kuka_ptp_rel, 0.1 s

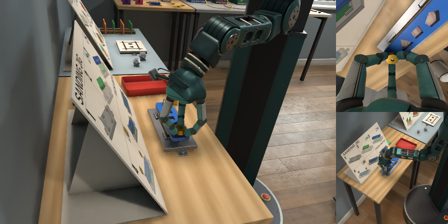R joints 34 4 88 -12 -53 -161, 391 -230 56, 0 0 -100, -66 75 0, 22, tips 0 -19 150, 18 10 151, -17 10 151. Torso joints 838. Base. Camera 949 -176 432, -85 -14 -51, -21 97 9

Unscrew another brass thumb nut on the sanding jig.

PTP_REL {A1 -0.22, A2 -0.11, A3 0.21, A4 -0.79, A5 -0.17, A6 1.07}
GRIP(23.1)
